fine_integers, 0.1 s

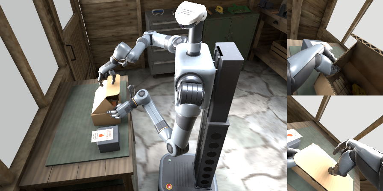R 525 -38 245, 8 3 -100, 93 35 8, 29, tips 16 16 123, 26 78 125, 6 44 75, -13 40 67. L 504 74 112, 89 -15 -43, -17 -99 -1, 0, tips 16 -35 124, 24 -50 125, 6 -45 63, -14 -43 56. Base. Camera 153 878 893, 13 -77 -62, -99 -12 -7
52470,-3798,24533,17663,25350,1058,2877,1624,1591,12323,2641,7839,12489,560,4398,7480,-1307,3993,6685,50448,7410,11217,25783,-2295,16363,0,1643,-3452,12374,2375,-5028,12488,560,-4512,6308,-1358,-4297,5593,0,0,0

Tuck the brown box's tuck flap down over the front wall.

52939,-3728,22222,17709,25424,847,3252,1714,1266,12336,2642,7922,12466,560,4399,7490,-1309,3993,6695,50550,7358,11048,25807,-2360,16216,0,2027,-5804,11493,2181,-2606,11212,560,-4514,6299,-1352,-4261,5608,-11,0,7
